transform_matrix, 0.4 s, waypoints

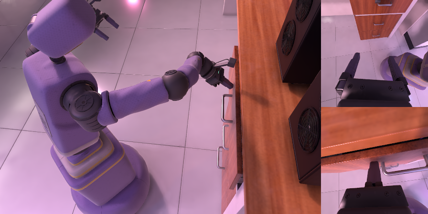R 573 -271 688, 46 -60 -65, -80 -60 -1, 0. L 353 173 833, 34 -73 -59, -91 -42 1, 68. Camera 46 -589 1405, 31 49 -82, 76 -64 -10
right matrix: 0.386 -0.799 0.462 0.573 -0.524 -0.602 -0.602 -0.271 0.759 -0.010 -0.651 0.688; gripper: 0.000
left matrix: 0.253 -0.907 0.335 0.353 -0.535 -0.420 -0.733 0.173 0.806 0.006 -0.592 0.833; gripper: 0.068

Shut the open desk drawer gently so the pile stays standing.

right matrix: 0.366 -0.800 0.475 0.594 -0.509 -0.600 -0.618 -0.293 0.779 -0.016 -0.626 0.688
left matrix: 0.253 -0.908 0.335 0.353 -0.535 -0.420 -0.733 0.173 0.806 0.006 -0.592 0.833
